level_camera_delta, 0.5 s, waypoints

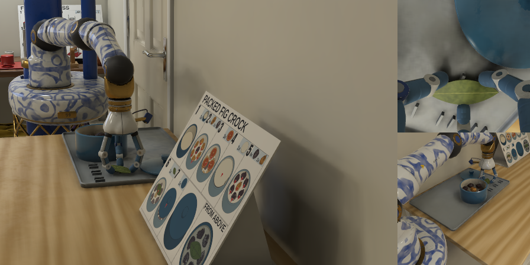R -194 521 1640, 1 100 -2, 23 -2 -97, 44, tips 0 -30 146, 25 14 146, -27 15 146. Base. Camera 1341, 0 25 97, 100 -1 0

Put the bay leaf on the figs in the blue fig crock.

R497425506500503500485t500501500i498500499m503498499
